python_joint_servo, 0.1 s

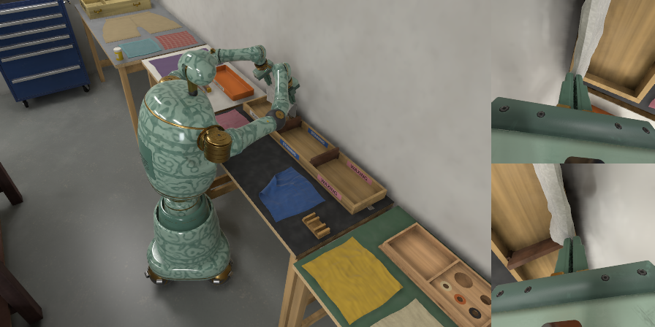R joints 96 -7 -61 55 85 -116 1, 671 40 161, 41 0 -91, 91 0 41, 3. L joints 104 42 -79 85 104 -100 -16, 667 254 160, 40 0 -91, -91 -1 -40, 3. Torso joints 216. Base. Camera -321 -1174 1155, 37 63 -68, 86 -50 1
right.servo_j([1.683, -0.128, -1.073, 0.964, 1.482, -2.032, 0.019])
right.gripper.move(0.003)
left.servo_j([1.808, 0.728, -1.380, 1.491, 1.806, -1.750, -0.273])
left.gripper.move(0.003)
torso.move(0.216)
base.move(0.000, 0.000, 0.000)

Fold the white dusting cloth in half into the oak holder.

right.servo_j([1.626, -0.102, -1.099, 1.029, 1.456, -2.022, 0.046])
right.gripper.move(0.005)
left.servo_j([1.760, 0.751, -1.388, 1.537, 1.755, -1.708, -0.261])
left.gripper.move(0.004)
